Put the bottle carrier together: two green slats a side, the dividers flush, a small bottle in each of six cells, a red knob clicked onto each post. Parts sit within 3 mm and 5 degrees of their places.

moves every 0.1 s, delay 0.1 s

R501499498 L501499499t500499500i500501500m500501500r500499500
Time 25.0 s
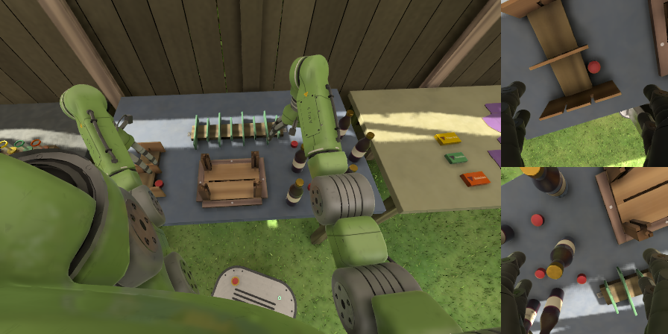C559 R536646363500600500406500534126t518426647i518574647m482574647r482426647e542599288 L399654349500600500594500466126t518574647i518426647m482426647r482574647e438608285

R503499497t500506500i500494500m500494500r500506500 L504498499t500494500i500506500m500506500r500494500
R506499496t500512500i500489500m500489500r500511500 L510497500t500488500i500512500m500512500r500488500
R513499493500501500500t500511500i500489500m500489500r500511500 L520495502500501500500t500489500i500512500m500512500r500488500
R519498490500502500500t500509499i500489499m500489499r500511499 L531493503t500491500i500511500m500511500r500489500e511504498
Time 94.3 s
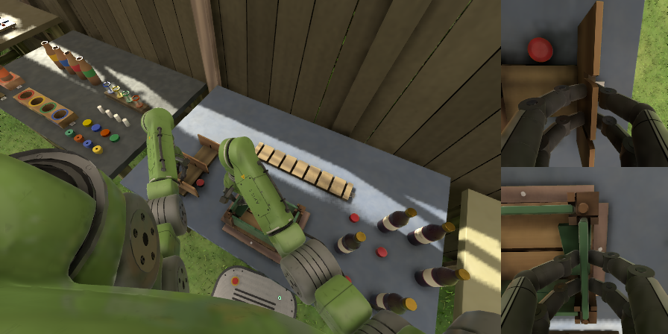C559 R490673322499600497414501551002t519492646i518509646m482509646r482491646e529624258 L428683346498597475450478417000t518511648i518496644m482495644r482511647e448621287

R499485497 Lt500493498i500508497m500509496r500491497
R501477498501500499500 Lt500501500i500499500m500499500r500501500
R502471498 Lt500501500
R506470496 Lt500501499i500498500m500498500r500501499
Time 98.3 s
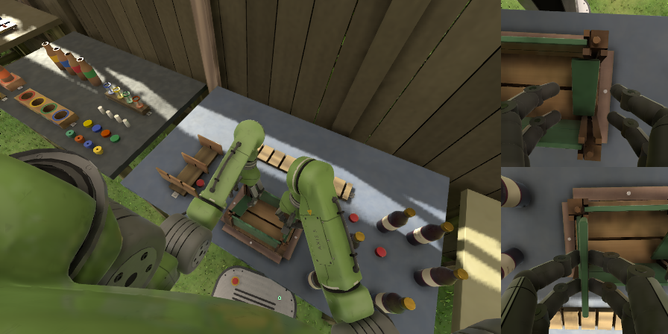C559 R530660298502600499414503551002t519492646i518509646m482509646r482491646e547619227 L492675322488594468412505548056t518536647i518464646m482464647r482536647e463617274

L498507495496499501500
hold
L500499499
hold
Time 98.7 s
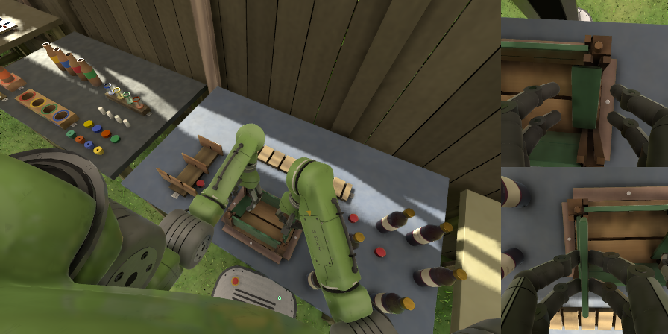C559 R530660298502600499414503551002t519492646i518509646m482509646r482491646e547620227 L491677321487593465412506547056t518536647i518464646m482464647r482536647e463616275

hold
hold
L499500500
R499499499
hold
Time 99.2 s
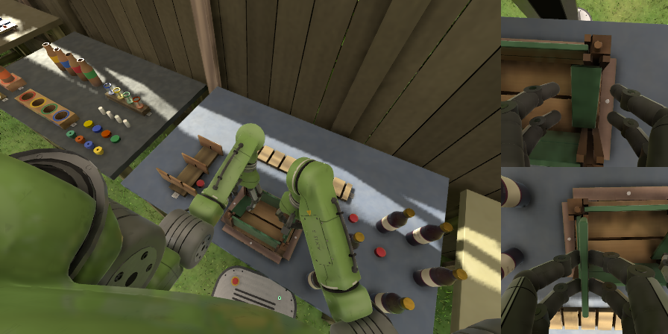C559 R530660298502600499414503551002t519492646i518509646m482509646r482491646e547620227 L491677321487593465412506547056t518536647i518464646m482464647r482536647e463616275

hold
L500500499
hold
L500501498500501501500
L499504497499502502500
L498507495497502504500
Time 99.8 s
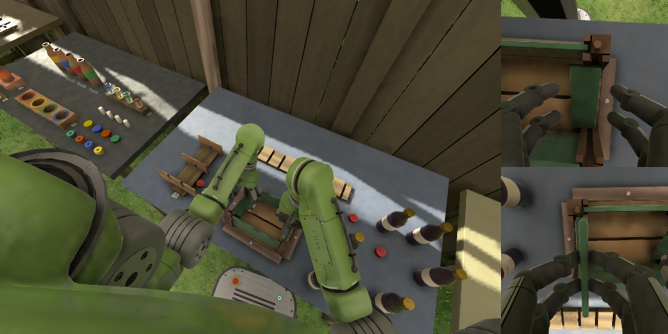C559 R530660298502600499414503551002t519492646i518509646m482509646r482491646e547620227 L491677321486593465412505548056t518536647i518464646m482464647r482536647e464617275

L498511493495502505500
L498513491495503506500
L497513491496502505500
L497512492497501503500
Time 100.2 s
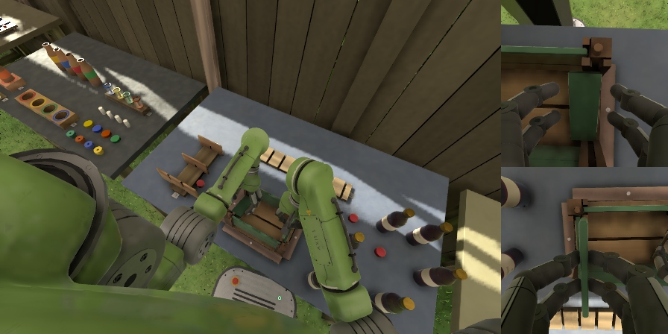C559 R530660298502600499414503551002t519492646i518509646m482509646r482491646e547620227 L490682318478589460414502551056t518536647i518464646m482464647r482536647e466617277

L497510494499501501500
L498507496
hold
hold
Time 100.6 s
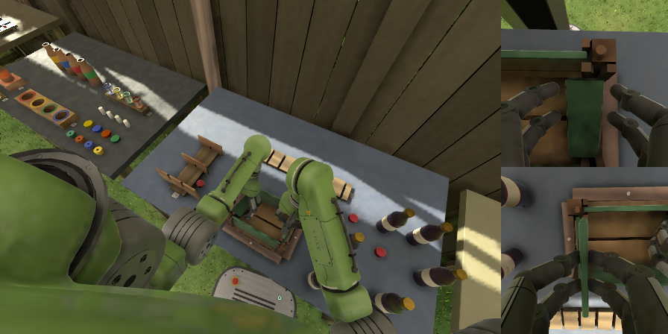C559 R530660298502600499414503551002t519492646i518509646m482509646r482491646e547620227 L489686316476588459414501552056t518536647i518464646m482464647r482536647e465619277

hold
Lt500495500i500505500m500505500r500495500
hold
Lt500495500i500505500m500505500r500495500
Lt500494500i500505500m500505500r500495500
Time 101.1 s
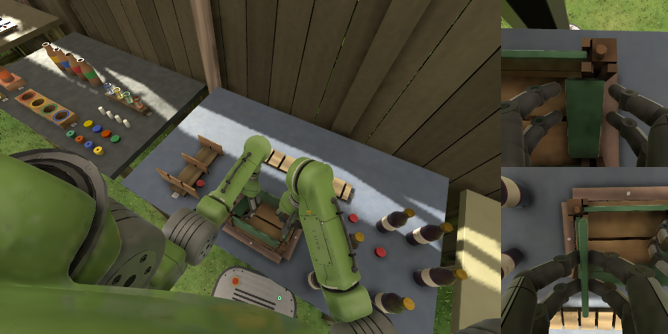C559 R530660298502600499414503551002t519492646i518509646m482509646r482491646e547620227 L489686316476588459414501552048t518532647i518468647m482468647r482532647e465619277

Lt500494500i500505500m500505500r500495500
Lt500494500i500505500m500505500r500495500
Lt500497500i500505500m500505500r500495500
Li500501500m500501500r500498500
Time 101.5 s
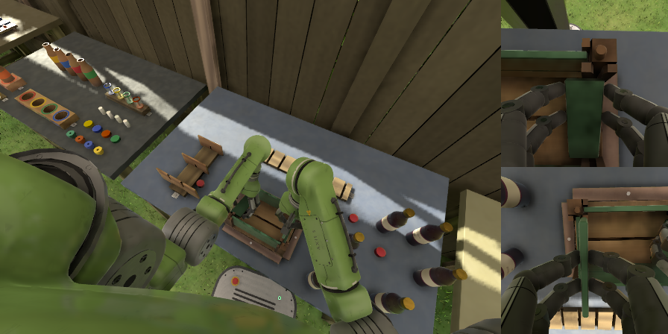C559 R530660298502600499414503551002t519492646i518509646m482509646r482491646e547620227 L489686317476588459414501552038t518526647i518472647m482473647r482527647e465619277

Lt500494498i500507498m500507498r500493498
Lt500490497i500513496m500513496r500487496
Lt500488496i500517495m500516495r500484495
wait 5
Ri499470482m499471483r499531480
hold
L499498499
L499497499499500501500
L499495500
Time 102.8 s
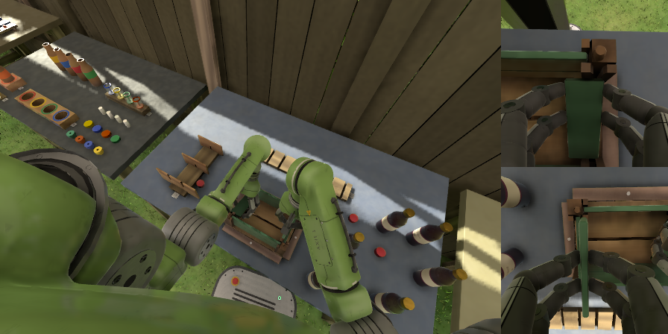C559 R530660298502600499414503551002t519492646i518509646m482509646r482491646e547620227 L489685316476588458414501552037t518526647i518473646m482473646r482526646e465619277

L498495500499500501500
L498495500
hold
hold
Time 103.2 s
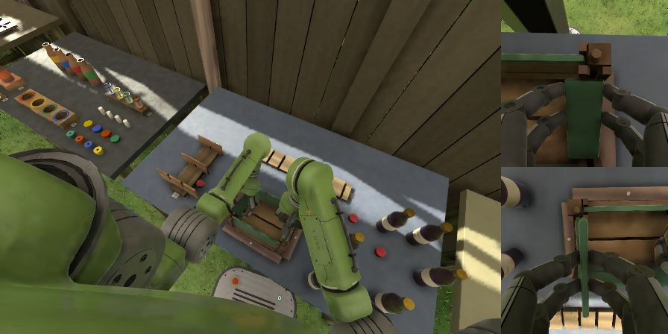C559 R530660298502600499414503551002t519492646i518509646m482509646r482491646e547620227 L488684317475587457414501552037t518526646i518473646m482473646r482526646e466617278

hold
L496499501
L491498504
L487498506e498496503
Re500500500 L486497507e498493504
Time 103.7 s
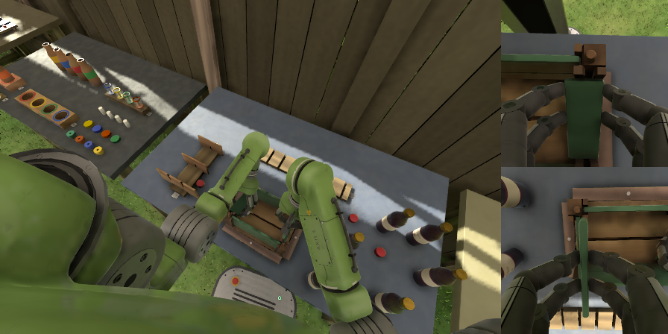C559 R530660298502600499414503551002t519492646i518509646m482509646r482491646e547620227 L486684318475587457414501552037t518526646i518473646m482473646r482526646e465616278

L486497507
L485497507
L485497507
R500500499 L486497508
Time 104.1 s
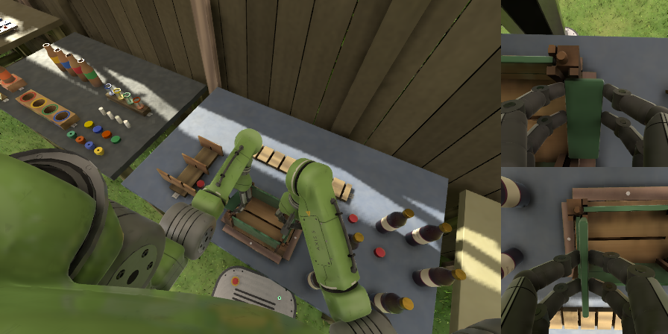C559 R530661298502600499414502551002t519492646i518509646m482509646r482491646e547621227 L480684321475587457414501552037t518526646i518473646m482473646r482526646e464616279

L488494509503500499500
L489490510507500497500
L491488511508500493500
L494488512507499490500
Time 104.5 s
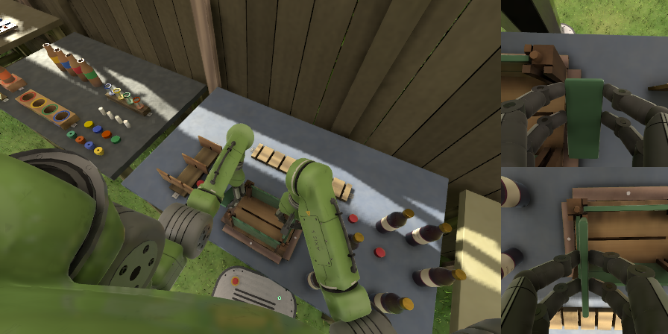C559 R530661298502600499414503551002t519492646i518509646m482509646r482491646e547621227 L476681326478590462414501551037t518526646i518473646m482473646r482526646e461617277

L498488512505498487500
L501488512503498485500
L502489512502499483500
L503489511502499482500
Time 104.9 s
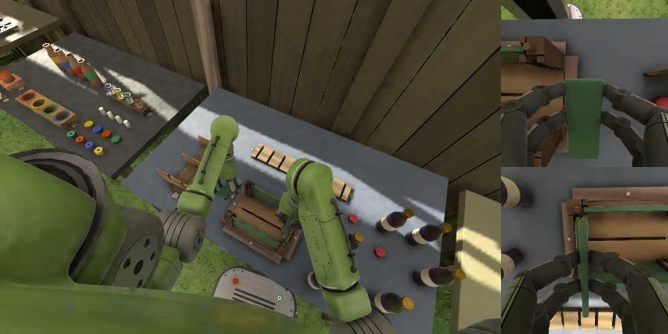C559 R530661298502600499414503551002t519492646i518509646m482509646r482491646e547621228 L476676332497594467415515550037t518526646i518473646m482473646r482526646e459617277

L503490510502498482500
L502489510502498483500
L502490511502498483500
L503490511501498482500
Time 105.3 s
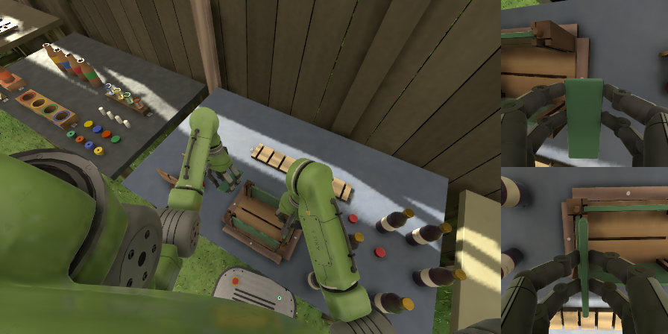C559 R530661298502600499414503551002t519492646i518509646m482509646r482491646e547621227 L478672336522593470420535549037t518526646i518473646m482473646r482526646e456616279

L503490511501498482500
R499500500 L503490511501498482500
R494500502 L503490511501498483500
R486500506 L503490510501498483500
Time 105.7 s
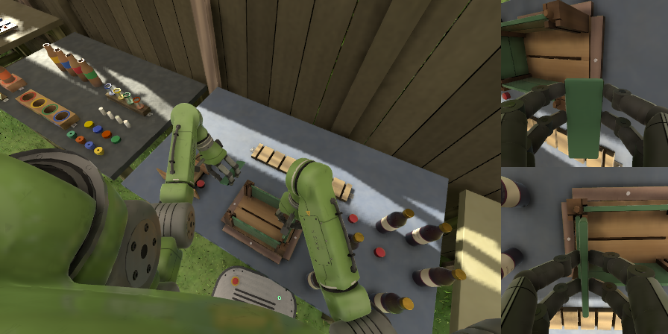C559 R530661298502600499414503551002t519492646i518509646m482509646r482491646e547621228 L480668341546584471430554547037t518526646i518473646m482473646r482526646e453615283

R475500513 L503490510501498483500
R464500519 L503490511501498482500
R457500523 L503491512501498482500
R455500525 L503491511500498482500
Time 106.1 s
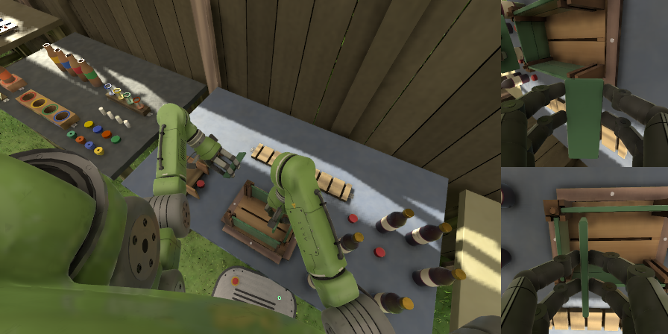C559 R518662305503600499414503551002t519492646i518509646m482509646r482491646e542622239 L482664346566570473444570545037t518526646i518473646m482473646r482526646e450614288

R454500525 L503491510500498483500e492494514
R454500525t500522487i499470482m499471483r499531481 L503490510500498483500
R456500523 L503490510501498483500
R460500521 L503492509501499485500
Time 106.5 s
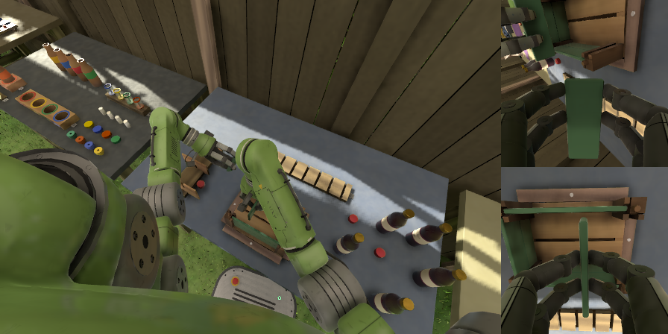C559 R500662316503600498414504551002t519492646i518509646m482509646r482491646e532621253 L484660351582552474462582543037t518526646i518473646m482473646r482526646e447613293

R472503515 L504493507500499488500
R484506508 L503494505500499490500
R495505502 L503496501500499494500
L502498499
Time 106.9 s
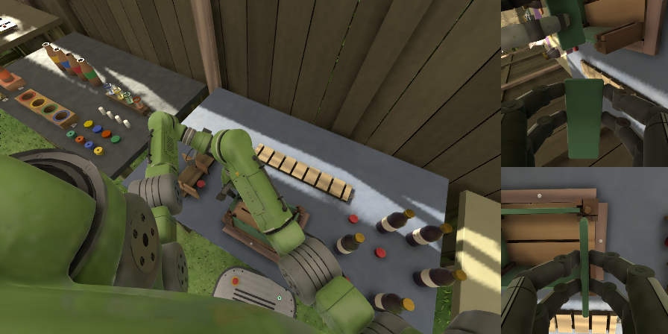C559 R490664322503600499414503551002t519492645i518509646m482509646r482491646e527621259 L485657354590537475476587543037t518526646i518473646m482473646r482526646e446613297

hold
R501499499500501501500
hold
hold
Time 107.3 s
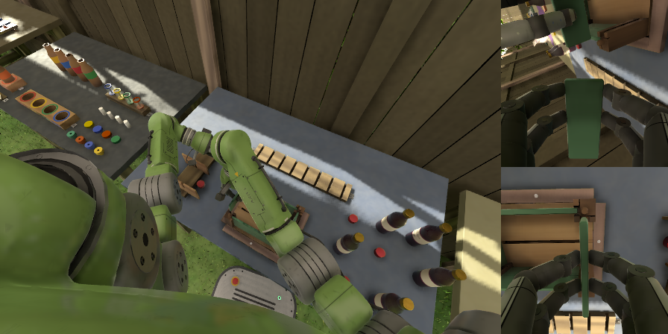C559 R489664322502600499414502551002t519492645i518509646m482509646r482491646e527621259 L485657354590536476476587543037t518526646i518473646m482473646r482526646e446613297

R501505500497500503500
R502510501494499505500
R503513501495499504500
R502512501498500502500
